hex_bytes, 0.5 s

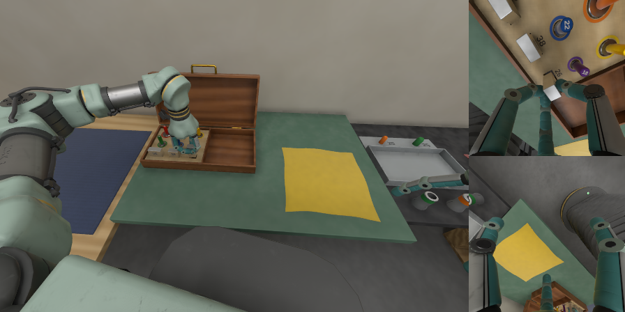R 400 330 138, -1 100 0, -96 -1 -26, 142, tips 0 -82 147, 71 41 147, -71 41 147. L -157 462 443, 1 100 2, 7 -2 100, 11, tips 0 24 146, 5 -6 143, -5 -6 143. Base. Head 15 48. Camera 1387, 0 75 67, 100 0 0

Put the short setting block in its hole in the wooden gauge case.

800800800800800800000800800800800800800800800800809801894800800800F2F800800800800800800800800800800800800800800
